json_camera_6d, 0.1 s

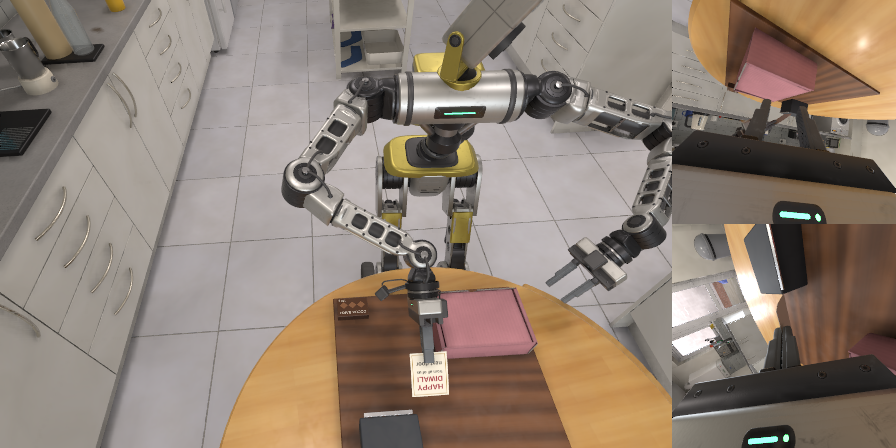R 189 271 801, 7 100 -7, 0 7 100, 0. L 510 151 891, -70 65 29, 41 70 -59, 36. Base. Camera 1702, -3 -63 -78
{"right": {"position": [0.189, 0.271, 0.801], "rotation": [-0.998, 0.069, -0.010, -0.005, 0.071, 0.997], "gripper": 0.000}, "left": {"position": [0.510, 0.151, 0.891], "rotation": [0.589, 0.289, 0.755, 0.410, 0.699, -0.586], "gripper": 0.036}, "base": [0.000, 0.000, 0.000]}

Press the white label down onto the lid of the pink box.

{"right": {"position": [0.229, 0.241, 0.826], "rotation": [-0.997, 0.076, -0.015, -0.010, 0.071, 0.997], "gripper": 0.000}, "left": {"position": [0.510, 0.151, 0.892], "rotation": [0.589, 0.288, 0.755, 0.410, 0.699, -0.586], "gripper": 0.036}, "base": [0.000, 0.000, 0.000]}
